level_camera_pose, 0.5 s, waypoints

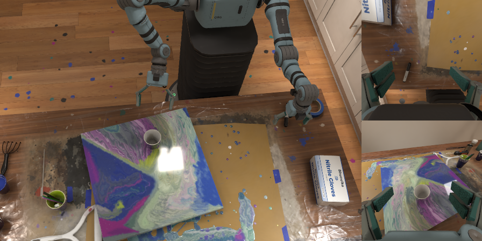R -38 1290 748, -9 58 -81, -99 0 11, 120. L 541 1357 736, 0 100 0, -99 0 -13, 120. Camera 1557, 5 88 47, 100 -5 0
R490823437491558419401500511120 L635839434500600500401500487120

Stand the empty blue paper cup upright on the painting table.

R490852437492558419401500511120 L635869434
